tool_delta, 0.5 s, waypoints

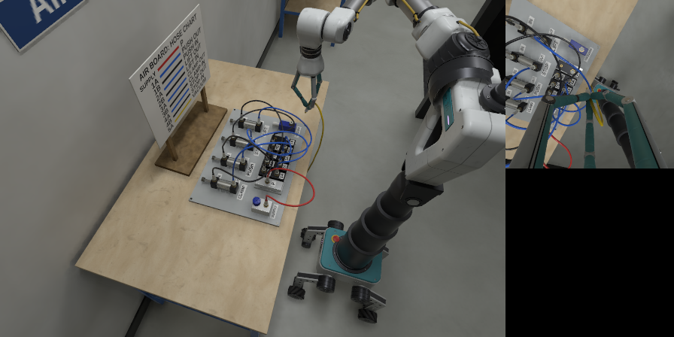R 196 728 770, 11 99 -3, 94 -11 -33, 3, tips 0 -6 199, 6 4 200, -9 5 200. Base. Camera 1841, 0 83 56, 100 1 0

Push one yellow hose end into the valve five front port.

R488483546505500501497t500507498i490494496m512494496 B500500500
